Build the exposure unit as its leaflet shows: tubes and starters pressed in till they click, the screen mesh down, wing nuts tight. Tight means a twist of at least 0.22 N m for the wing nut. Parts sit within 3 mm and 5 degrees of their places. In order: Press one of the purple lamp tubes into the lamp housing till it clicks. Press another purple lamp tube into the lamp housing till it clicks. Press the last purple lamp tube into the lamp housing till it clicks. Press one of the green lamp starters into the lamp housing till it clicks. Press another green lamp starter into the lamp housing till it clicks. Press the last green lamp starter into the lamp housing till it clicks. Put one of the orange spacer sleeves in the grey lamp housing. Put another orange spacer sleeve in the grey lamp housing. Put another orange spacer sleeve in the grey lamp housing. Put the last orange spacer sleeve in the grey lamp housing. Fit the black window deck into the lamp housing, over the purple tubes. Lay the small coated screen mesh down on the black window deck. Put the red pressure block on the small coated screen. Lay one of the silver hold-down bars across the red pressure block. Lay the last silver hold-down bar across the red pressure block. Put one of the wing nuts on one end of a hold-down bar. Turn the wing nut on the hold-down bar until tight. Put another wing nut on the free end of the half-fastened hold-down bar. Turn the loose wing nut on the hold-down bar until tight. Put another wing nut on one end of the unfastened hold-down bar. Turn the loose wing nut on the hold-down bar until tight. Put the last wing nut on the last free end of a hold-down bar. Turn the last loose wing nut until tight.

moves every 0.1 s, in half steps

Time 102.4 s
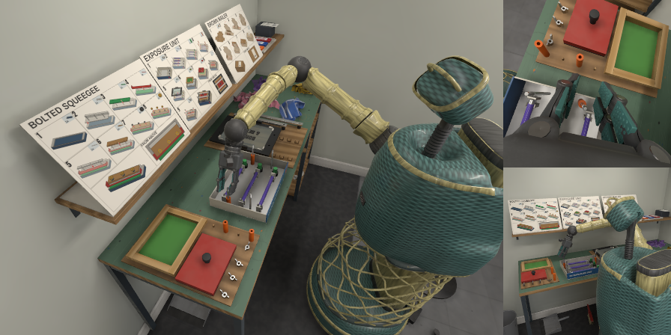C542 R478690431484589457407501536036e557621554

R494524407519500493500e444466396
R496536411518500496500e447474394
R497534423513500498500e458486411
R497526439506500499500e471494436
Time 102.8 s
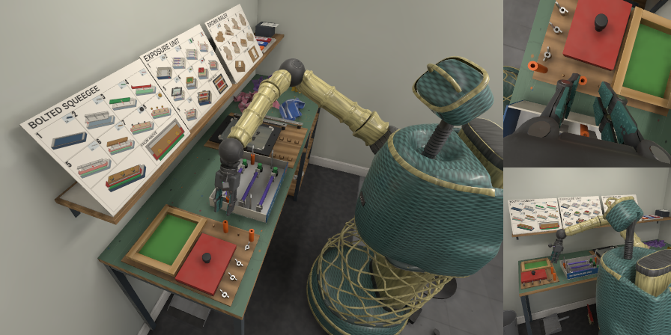C542 R477697413488594468407500536036e546616533

R497516457e480500459
R499512471e488502475
R499508480e492502484
R500504487e496502491
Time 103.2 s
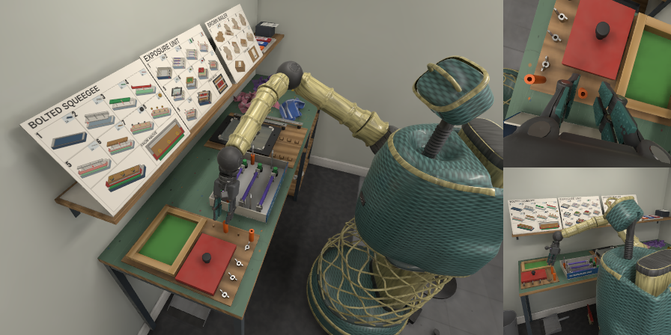C542 R477700407488594468407500536036e543616526

R500502491e496502493
R502502495e498502496
R501502497
R501500497
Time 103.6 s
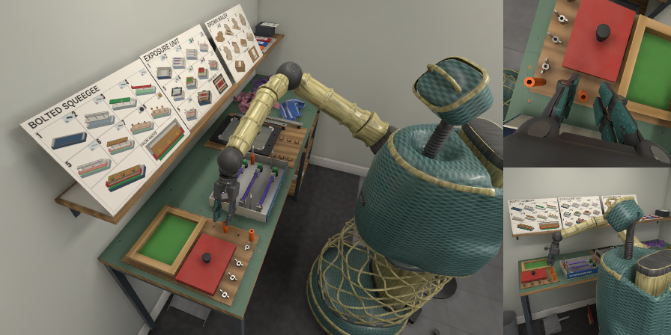C542 R477700406488594468407500536036e542616525

hold
hold
R500500500
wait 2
R501516502
R502532504
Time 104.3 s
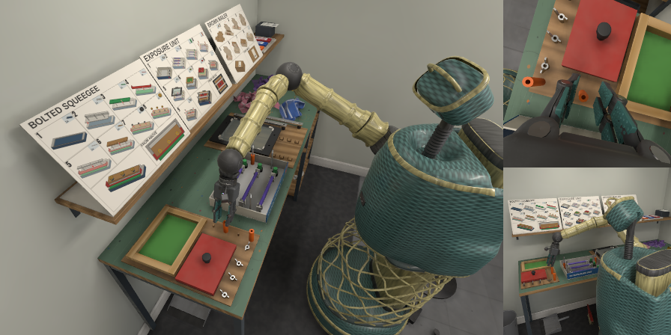C542 R477703406488594468407500536036e542616525

R501536502
R500530500
R502520499e494512501
R502514499
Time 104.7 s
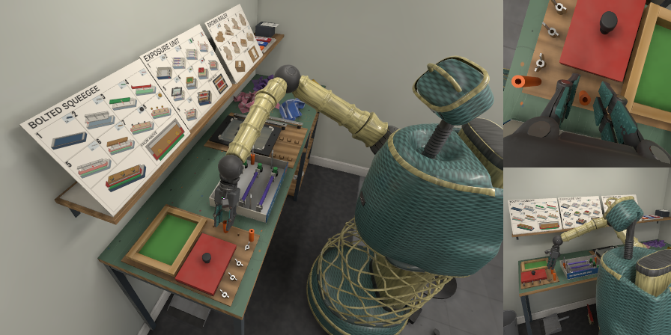C542 R477708406488594468407500536036e541619524

R500510500
R500508500
R500504500
hold
